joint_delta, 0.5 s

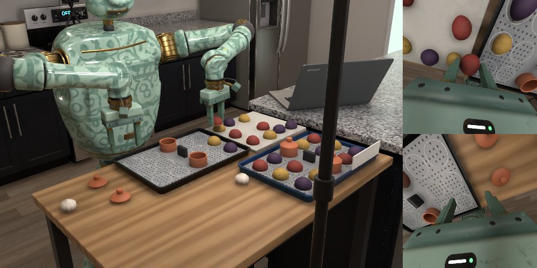R joints 116 43 -107 124 -110 94 -118, 399 -161 104, 0 1 -100, -20 -98 -1, 67. L joints 116 57 -113 131 118 -93 106, 377 229 73, 1 1 -100, 10 -100 -1, 45. Torso joints 298. Base. Camera 1386 -701 596, -70 60 -39, 66 75 -3

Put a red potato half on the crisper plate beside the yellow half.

R533681419455466509270500 L468392508518458543589497 B500500500
